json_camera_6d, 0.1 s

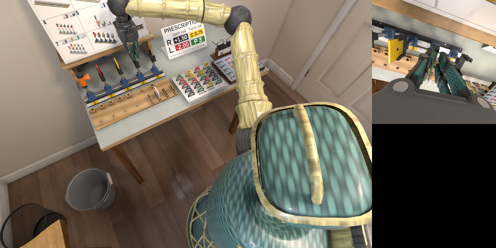R -255 -341 967, 1 52 85, 87 -43 25, 16. Base. Camera 817, -1 -51 -86
{"arm": {"position": [-0.255, -0.341, 0.967], "rotation": [-0.497, -0.740, 0.454, 0.868, -0.426, 0.255], "gripper": 0.016}, "base": [0.000, 0.000, 0.000]}

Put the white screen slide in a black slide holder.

{"arm": {"position": [-0.255, -0.343, 0.964], "rotation": [-0.497, -0.740, 0.453, 0.868, -0.427, 0.254], "gripper": 0.017}, "base": [0.000, 0.000, 0.000]}
